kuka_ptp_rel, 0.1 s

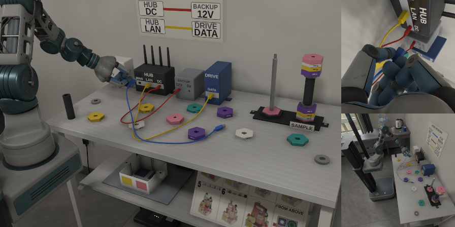R joints -55 35 25 127 47 1 88, 593 28 902, 52 -59 -61, -7 -75 66, 0, tips 0 -18 159, -21 0 85, 0 -18 114, 11 0 139. Torso joints 545. Base. Camera -444 -808 1442, 75 48 -47, 50 -86 -7

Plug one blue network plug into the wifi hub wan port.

PTP_REL {A1 -0.09, A2 -1.75, A3 4.09, A4 -3.84, A5 1.89, A6 1.21, A7 0.33}
